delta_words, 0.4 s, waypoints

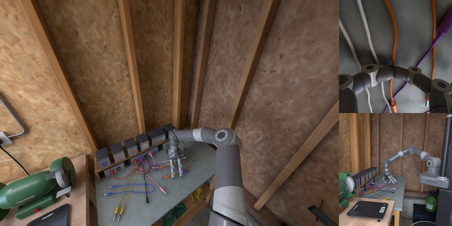R 33 837 600, -3 98 -18, 21 -17 -96, 0, tips 0 -16 158, 30 115 164, 0 4 160, -30 115 164. Base. Camera 846, 0 49 87, 100 0 0

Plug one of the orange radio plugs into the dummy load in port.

R right 39 up 3 away 10 tipnear 3 cw 8 open 1t500514493i500488508m500479485r500487508 B500500500
